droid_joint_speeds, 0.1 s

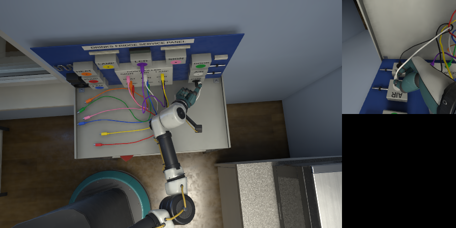R joints -2 59 88 23 -57 -113, 443 -696 181, 60 -79 -15, 2 20 -98, 0, tips 16 36 124, 18 57 126, 7 45 62, -10 43 56, -22 42 51. Torso joints 440. Base. Camera 185 -498 1270, 17 -5 -98, -30 -95 0

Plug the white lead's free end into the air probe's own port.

[0.17, -0.12, -0.11, -0.05, -0.04, -0.15, 1.00, 0.000, 0.000, 0.000, 0.000, 0.000, 0.000, 0.000, 0.000, 0.000, 0.000, 0.000, 0.000, 0.000, 0.000, 0.000, 0.000, 0.000, 0.000, 0.00]
